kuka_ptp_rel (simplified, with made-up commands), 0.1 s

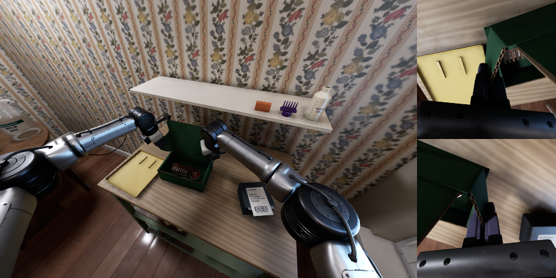R joints 89 -7 -86 51 77 -81 31, 652 111 173, 25 8 -97, 45 -89 4, 3. L joints 94 48 -96 72 93 -73 -8, 664 375 173, 24 -10 -97, -53 -85 -5, 3. Torso joints 355. Base. Camera 242 22 633, 73 19 -65, 26 -97 0

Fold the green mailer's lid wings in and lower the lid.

R: PTP_REL {A1 0.29, A2 -1.13, A3 0.21, A4 -1.63, A5 0.05, A6 -0.71, A7 3.55}
R: GRIP(4.2)
L: PTP_REL {A1 1.00, A2 -0.39, A3 -1.17, A4 0.31, A5 0.10, A6 -0.17, A7 4.98}
L: GRIP(4.2)
SET_torso({t1 -2.8})
